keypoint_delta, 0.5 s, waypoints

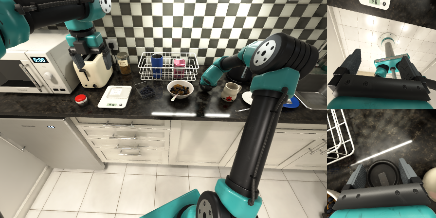R 292 540 769, 17 73 66, 97 0 -25, 80. L -254 246 475, 0 100 0, 100 0 -4, 94. Camera 593, 0 71 70, 100 0 0

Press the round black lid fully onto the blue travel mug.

R483397519503500495486500507
